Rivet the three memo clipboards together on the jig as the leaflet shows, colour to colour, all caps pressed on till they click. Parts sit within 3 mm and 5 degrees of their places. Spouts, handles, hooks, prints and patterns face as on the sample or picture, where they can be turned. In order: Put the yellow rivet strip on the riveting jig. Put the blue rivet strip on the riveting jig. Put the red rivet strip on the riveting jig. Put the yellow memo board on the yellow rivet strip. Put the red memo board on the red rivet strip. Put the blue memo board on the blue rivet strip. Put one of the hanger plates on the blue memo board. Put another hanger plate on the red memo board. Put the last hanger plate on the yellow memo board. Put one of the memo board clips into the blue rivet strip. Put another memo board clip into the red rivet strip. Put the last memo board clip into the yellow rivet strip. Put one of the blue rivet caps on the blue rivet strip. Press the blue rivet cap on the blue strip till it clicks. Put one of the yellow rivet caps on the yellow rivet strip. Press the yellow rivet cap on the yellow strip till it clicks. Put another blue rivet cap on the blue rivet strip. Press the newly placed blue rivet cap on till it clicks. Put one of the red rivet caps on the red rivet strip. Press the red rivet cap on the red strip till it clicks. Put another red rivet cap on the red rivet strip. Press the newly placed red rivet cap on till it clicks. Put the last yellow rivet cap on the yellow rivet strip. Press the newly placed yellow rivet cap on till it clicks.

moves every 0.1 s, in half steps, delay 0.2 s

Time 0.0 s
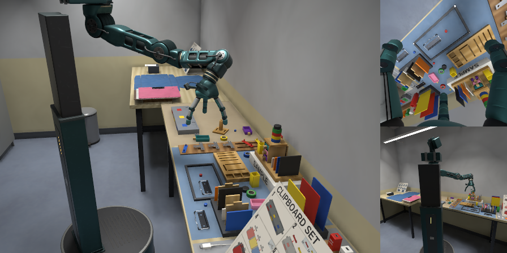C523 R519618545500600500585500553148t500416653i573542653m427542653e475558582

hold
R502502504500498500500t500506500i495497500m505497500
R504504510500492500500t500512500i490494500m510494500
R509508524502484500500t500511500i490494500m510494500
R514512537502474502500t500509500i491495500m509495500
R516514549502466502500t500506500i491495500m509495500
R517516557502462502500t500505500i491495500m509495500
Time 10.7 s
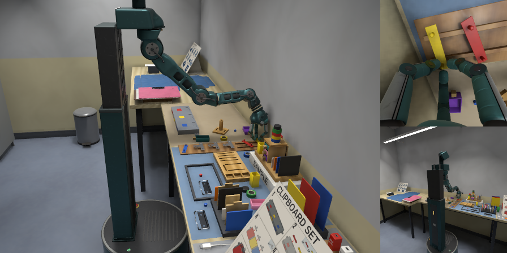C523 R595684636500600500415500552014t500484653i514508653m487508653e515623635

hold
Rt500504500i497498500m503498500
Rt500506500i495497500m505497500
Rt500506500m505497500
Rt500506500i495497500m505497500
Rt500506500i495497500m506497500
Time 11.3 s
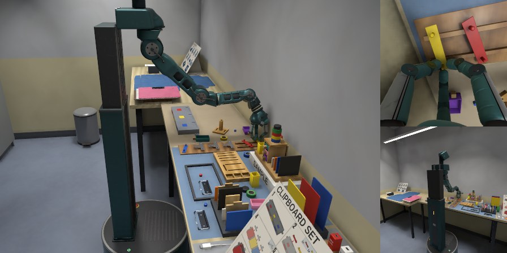C523 R595683636500600500414500552005t500490653i510506653m491505653e515623635

Rt500502498i497498498m504498497
Rt500505496i493496495m508495494
Rt500508494i489494492m512493491
Rt500509495i489493493
hold
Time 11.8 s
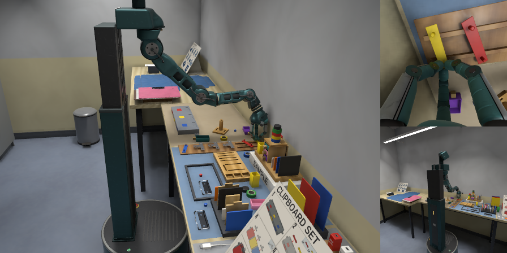C523 R595684636500600500414500552001t500491652i508505652m492504653e515623635

hold
R500494500
R498488501
R495480507500502500500
R489476520
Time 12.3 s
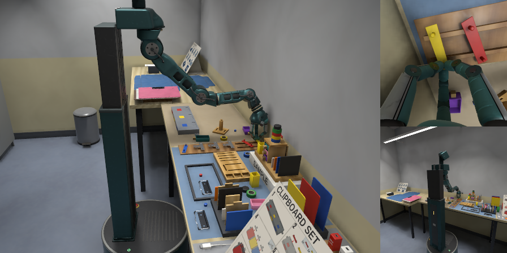C523 R595682636500600500414500552001t500492652i508505652m493504652e515623635

R477474539
R463478556
R452482572502498499500
R443488584
R438490589
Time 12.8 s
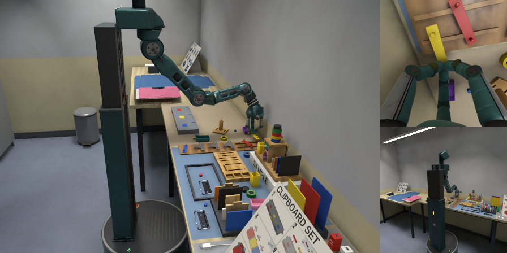C523 R588677647501600500415501552001t500492652i508505652m493504652e509627639

R437492587
R437492587502498499500
R437492587
R435490587503498498500
R433490583
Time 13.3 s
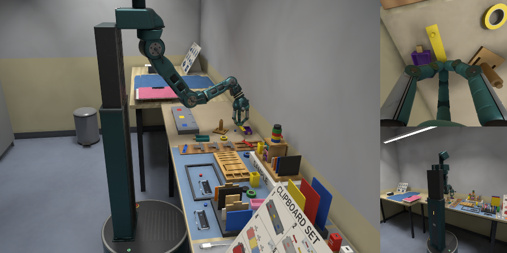C523 R572674670502600501414501551001t500492652i508505652m493504652e499632648

R432492581503496498500
R429492581
R425492578503498498500
R423492575503498498500
R418492571503498498500
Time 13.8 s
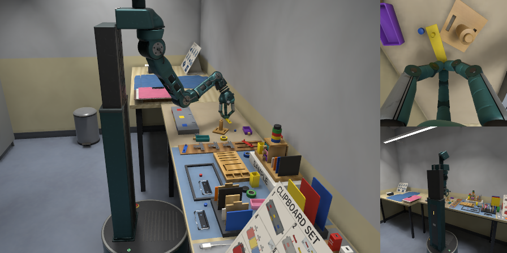C523 R552672693505600504413503549001t500492652i508505652m493504652e489634655

R418492566503498498500
R423492559503498498500
R434494550
R451494535502500499500
R469496523
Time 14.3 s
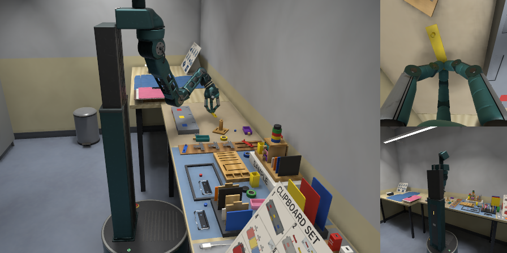C523 R532670709507600506412504548001t500492652i508505652m493504652e480635661

R485498511
hold
hold
hold
B496500498
B483500492
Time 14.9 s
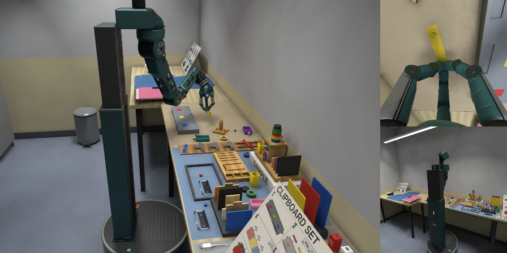C523 R529669711508599507412503548001t500492652i508505652m493504652e478635662

B467501483
B454501476
R489494497 B452501475
B459501480
B474500486
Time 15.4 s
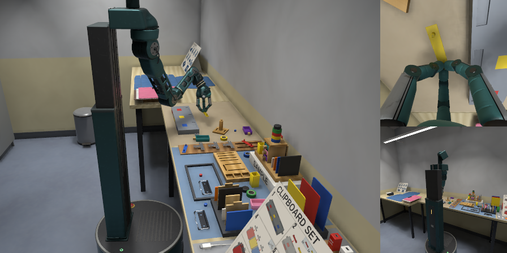C523 R520669706508600506415503552001t500492652i508505652m493504652e463635659

B491500492
B501500484
B503500470
B501500463
R495496496i489493493 B499500472
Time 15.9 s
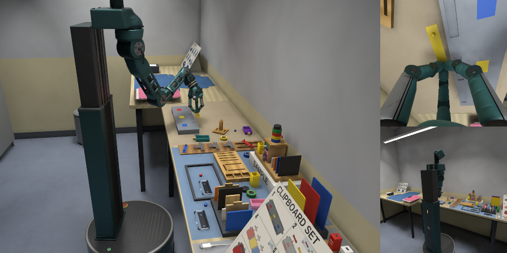C523 R516670700508600506418503557001t500492652i508505652m493504652e459635656

hold
R497500503
hold
hold
hold
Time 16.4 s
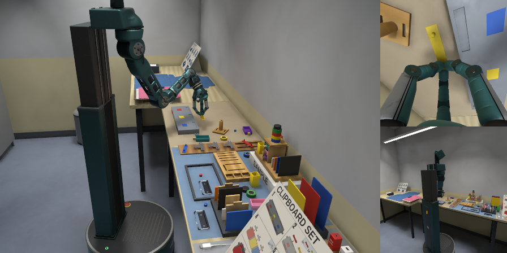C523 R520669693509599505422503562001t500492652i508505652m493504652e461635653

hold
R494500508
R488502520502500499500
R478504536502500496500
R470506551502500496500
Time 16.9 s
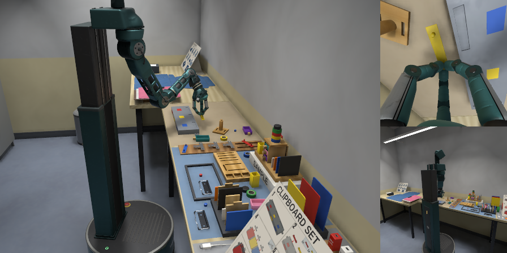C523 R519669694509599506422503562001t500492652i508505652m493504652e460635654

R459506566502500493500
R455506574504498492500
R457508570505498493500
R465506561503500495500
R474504543
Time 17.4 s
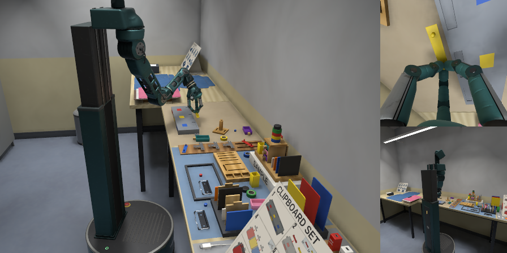C523 R510671709514599508422507562001t500492652i508505652m493504652e456633662

R483502527502500499500
R493502511
R497500503
hold
Rt500508496i489492493m510493494
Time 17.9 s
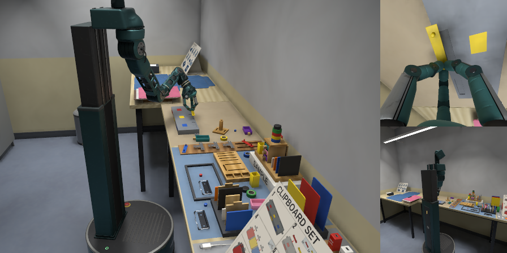C523 R505672718516598509422507562001t500492652i508505652m493504652e454631665

R500502500
R498506504i489492493m510493494
R496512508i489492493m510493494
R493518516500498500500i489492493m510493494
R491524523i489492493m510493494
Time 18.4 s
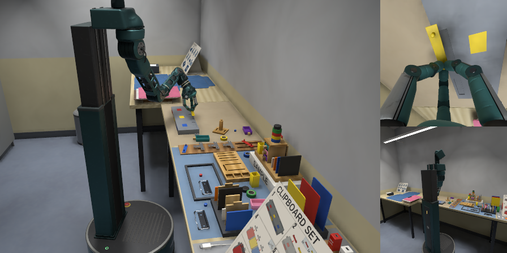C523 R505674719516598509422507562001t500492652i508505652m492504653e454631666

R491520521i489492493m510493494
R493516514503500500500i489492493m510493493
R496514501503504500500i489492493m510493493
R496514493500506500500i489492492m510493493
R495512494493500504500i489492493m510493494
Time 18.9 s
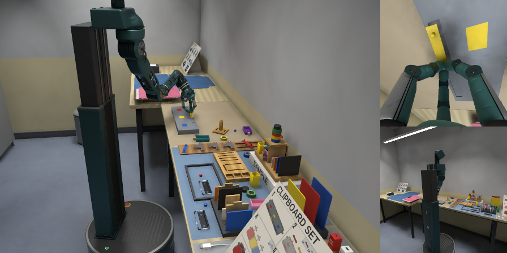C523 R503678722516598510422507563001t500492652i508505652m493504652e453630667

R494512500485490507500i489492493m510493494
R501508504486490520500i490492493m510493494
R507504505489496527500i490492493m510493494
R507502502495500522500i490492493m510493494
R503500500i490492493m510493494
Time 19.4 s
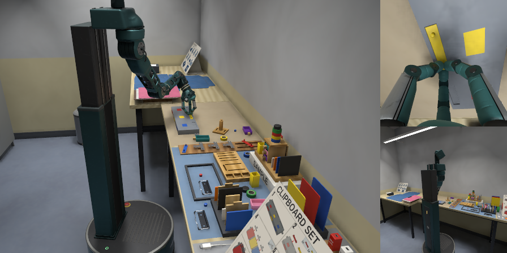C523 R502681722504600501419503559001t500492652i508504652m492504652e457625672

Rt500507497i491493494m509494495
Rt500506498i492494495m508494496
Rt500504498i494496497m505496497
R500498500t500502499i498498499m502498499
Rt500500499i500500499m500500499
Rt500499499i501500499m499501499
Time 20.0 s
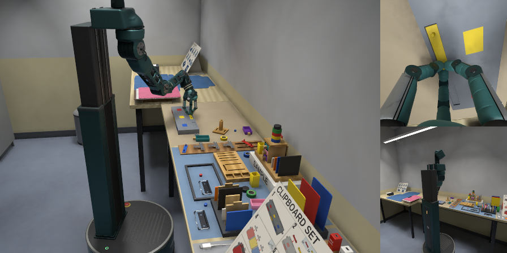C523 R503681722500600501419500559002t500491653i508505652m492505653e459624673

Rt500498499i501501499m499501499
Rt500498500i502501500m498501500
Rt500494500i505503500m495503500
Rt500494500m495503500
hold
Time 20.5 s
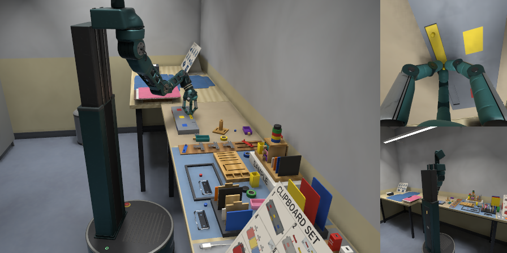C523 R502680722500600501419500559007t500488652i511506652m490506652e459624673

hold
R500494500t500493500i506503500m494504500
R499488498t500490500i509505500m491505500
R498478491
R493470480500498500500i505503501
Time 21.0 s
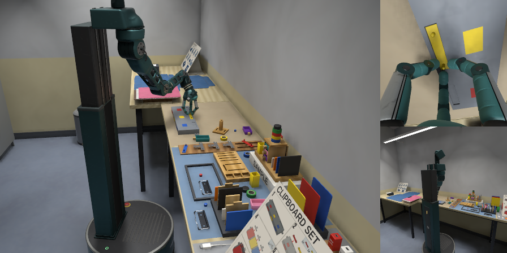C523 R502679722500600501419500559027t500477652i518511652m481511652e459624673

R486468459500494500500
R480472439501492502500
R477484417501492502500
R476494403500492500500
R473504397500490500500
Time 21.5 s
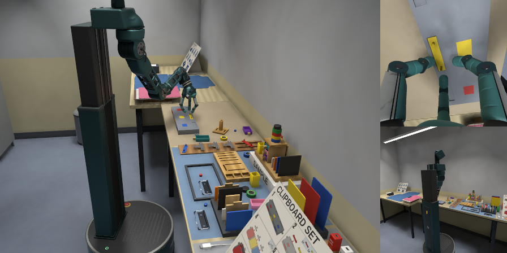C523 R499673712500600502417499556037t500473652i523513653m477513652e455633662

R473506397500490500500
R472506398500492500500
R472502398499492498500
R469498398497492500500
R468496396498492501500
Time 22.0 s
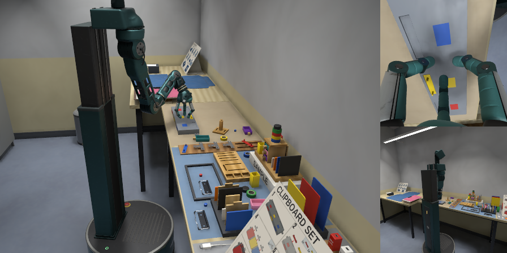C523 R492673686500600503413499549037t500473652i523514653m477513652e444644639

R466496398498492501500
R467494399497492500500
R468494409497494500500
R471494422497496500500
R478494443497496500500
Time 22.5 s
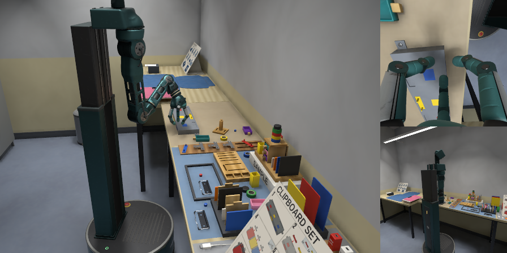C523 R484672659500600501409500542037t500473652i523514653m477513652e431647619

R486494462
R493498482
hold
hold
B500500499
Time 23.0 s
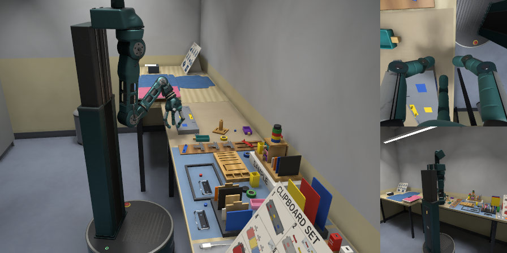C523 R480671648500600501408500540037t500473652i523514653m477513652e425646612

B500500492
B500500479
B500500461
R501500499 B500500446
B500500435
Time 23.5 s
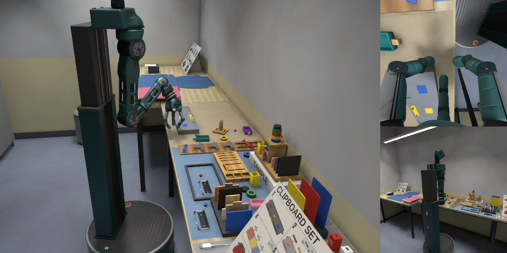C523 R481671644500600500411500545037t500473652i523514653m477513652e424646612

B500500429
B500500427
B500500429
B500500436
B500500447
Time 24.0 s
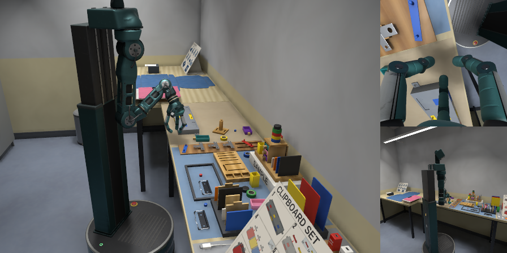C523 R484671629500600500423500564037t500473652i523514653m477513652e421646609

B500500462
B500500478
B502500497
B510500518
B522501538
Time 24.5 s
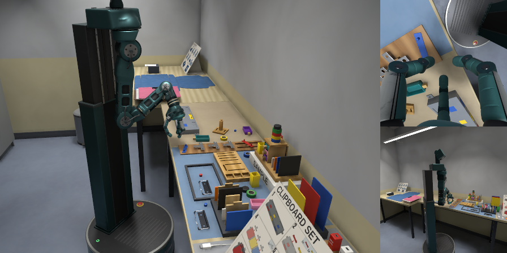C523 R484671618500600500433500575037t500473652i523514653m477513652e420646608

R504500500 B530501551
R507502499 B531501552
B525501542
B514500525
hold
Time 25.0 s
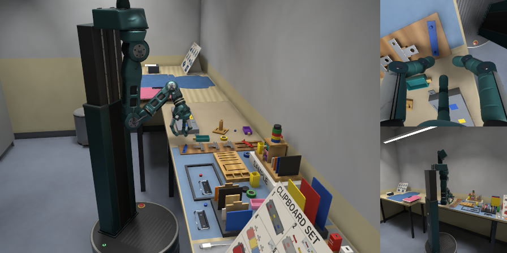C523 R496671623500600500424500565037t500473652i523514653m477513652e434646604

R492496501
hold
hold
hold
R503502500
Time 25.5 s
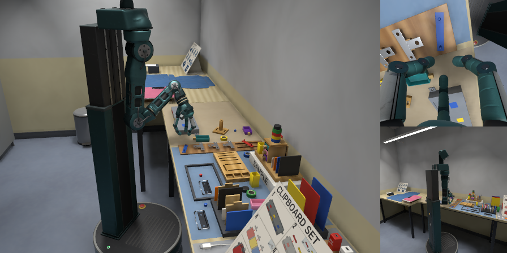C523 R496671624500600500422500562037t500473652i523514653m477513652e435646604

hold
hold
hold
hold
R503518492t500503501i497498500m503499501
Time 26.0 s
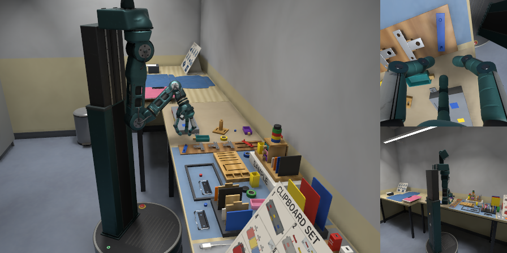C523 R496671624500600500422500563037t500473652i523514653m477513652e435646603

R504536483t500502499i496498498m503498499
R505546479t500505498i491495496m508496497
R504542481500500500500t500501500i498499500m502499500
R502528490t500503500i496498499m504498499
R502510497t500506499i494497498m506496498
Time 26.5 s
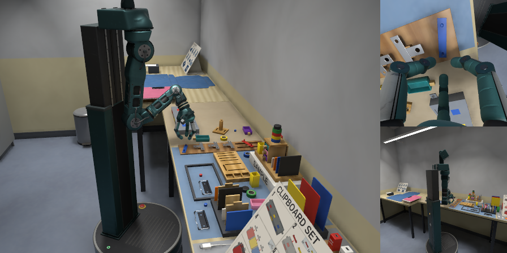C523 R498678621500600500422500563026t500477651i518510650m482511651e430645602

Rt500499501i503502501m498501501
R500500500
R498502499t500499501i502501502m498501502
R498512499500498500500t500504500i498499501m503498501
R499522502
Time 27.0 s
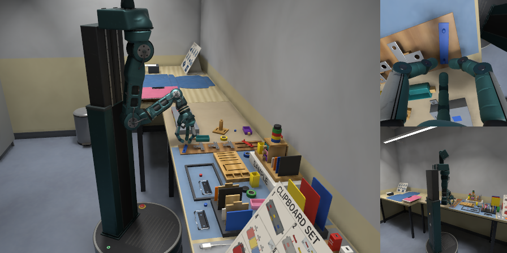C523 R498681620500600500422500562028t500477652i519511652m481511652e429645602

R499526502t500501500i499499500m502499499
R500524500t500504498i494497497m506497497
R500516500t500501500i499499500m501499500
Rt500503499i496498498m505497498
R500500500t500505498i494496497m507496497
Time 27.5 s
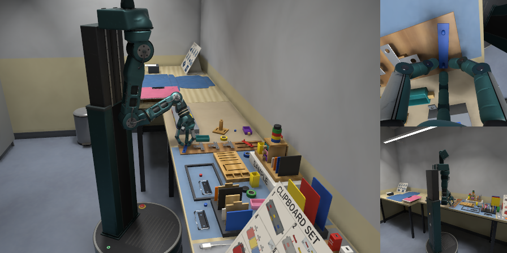C523 R498686620500600500421500562016t500483651i514508651m487508651e427644601

Rt500500501i501500501m498501501
Rt500499501i501500501m499500501
Rt500500502i501501503m499500503
Rt500503501i498499502
Rt500504501m503498501
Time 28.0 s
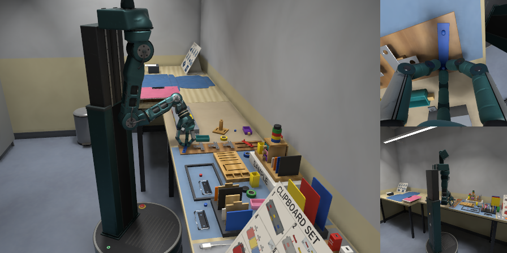C523 R498686620500600500421500562013t500484652i513507652m489507652e427644601

Rt500505500i496498500m501500500
Rt500505500i495497500
Rt500501500i495497500
Rt500502499i498499499m503498499
Rt500505497i495497496m507496497
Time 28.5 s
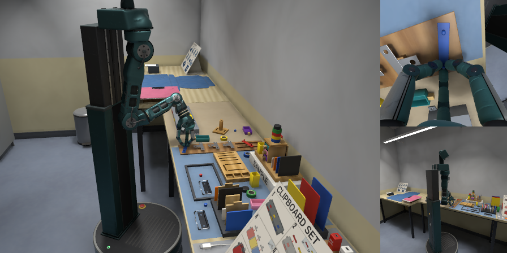C523 R498686620500600500421500562005t500489653i509505653m490506653e427644601

Rt500508496i492496495m509495495
Rt500506497i493496496m507496496
hold
hold
R500494500
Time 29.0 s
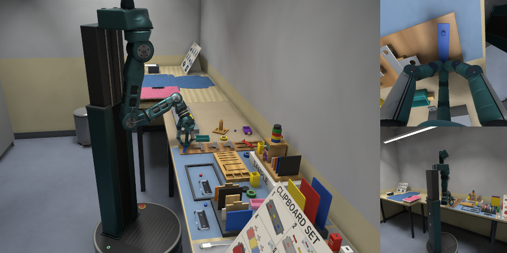C523 R498686620500600500421500562002t500490652i508505652m492504652e427644601

R500488503
R504480512498498499500
R507474525500496497500
R513472548502494497500
R517474570503492495500
R520478590503488495500
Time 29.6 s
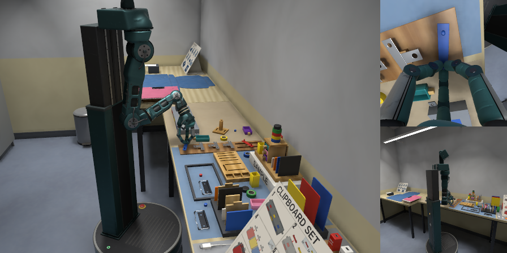C523 R499682623501600500420501560002t500490652i508505652m492504652e432645602

R521480603505486493500
R522480608505486493500
R519482609503488492500
R518484607503488492500
R515486608504488491500
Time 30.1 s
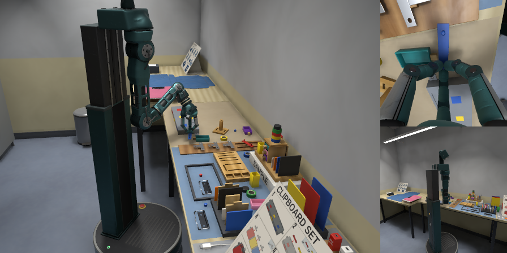C523 R504676648507600503414504551002t500490652i508505652m492504652e446647612

R513490607504488491500
R510496607506488492500
R510500600505490493500
R508504586502490494500t500506497i493495496m507496496
R505504562503492495500t500507496i492494495m509495495
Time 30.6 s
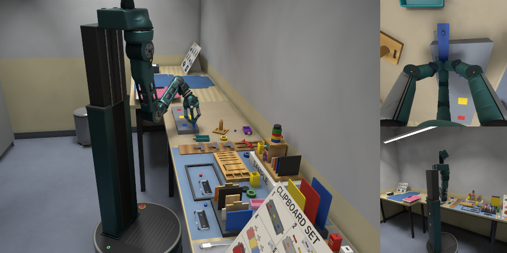C523 R508674677514599507410510542002t500490652i508505652m492504652e455644629

R502502538t500508496i491493494m510494494
R500500517501498498500t500505497i495495496m506496496
Ri495495497
R500500500i495495497
Ri495495497
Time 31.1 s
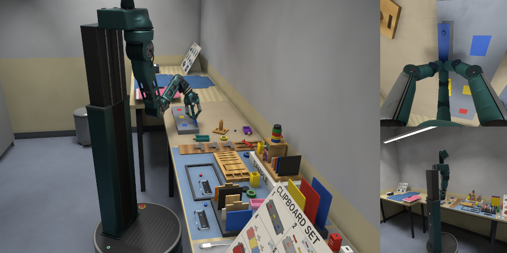C523 R509674689517598508408512538002t500490652i508505652m493504651e456642635

R500502500i495495497
R500508500502500501500i495495497
R499514502i495495497
R499518502503500500500i495495497
R498518503503500500500i495495497
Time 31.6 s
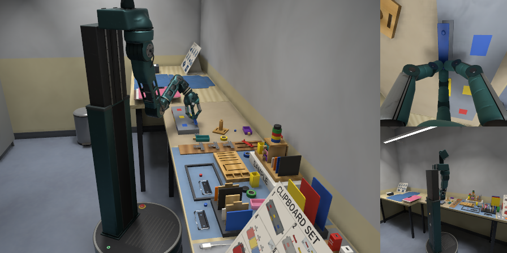C523 R509676689516598509408512538002t500490652i508505652m493504651e456642634

R497518498502504501500i495495497
R496514492502506501500i495495497
R495512494493500503500i495494496
R494510498485490507500i495494496
R499508504485490519500i495494497
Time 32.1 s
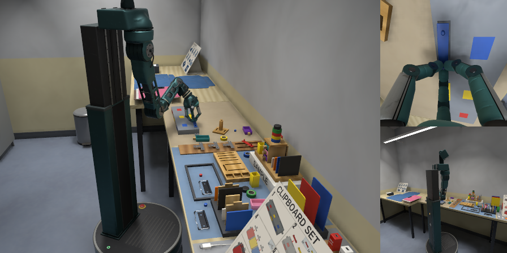C523 R508680688516598510409511541002t500490652i508505652m493504651e455643633

R507506505489496529500i495495497
R508504503494500523500t500506498i495494497m507496496
Ri495494496
Rt500506497i494494495m508495495
Rt501507497i493493495m509494495
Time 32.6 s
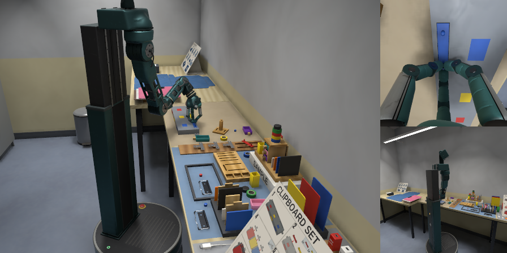C523 R508681689500600501406500535002t500490652i508504652m492504651e460640639

Rt500506497i494494496m507496496
R500500500t500502499i498498499m502499499
Rt500499500i501500500m499500500
Rt500498500i501501500m499501500
Rt500498500i502501500m498501500
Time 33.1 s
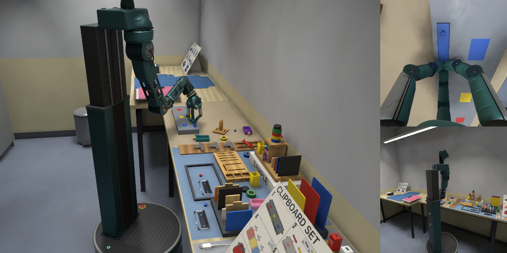C523 R508681689500600501406500535002t500490652i508505652m492505652e460640639

R500500500t500497500i502501500m498501500
Rt500494500i505503500m495503500
Rt500494500
Rm496502501
Rt500498501i503502501m497502501
R500494500t500494501i507504501m493504501
